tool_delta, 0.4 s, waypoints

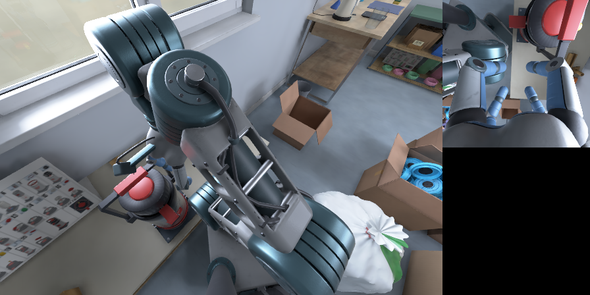R -84 347 173, 0 100 0, -11 0 99, 61, tips 0 -40 157, 40 0 157, 0 40 157, -40 0 157. Base. Camera 788, 0 84 54, 100 0 0

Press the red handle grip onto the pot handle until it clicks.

done
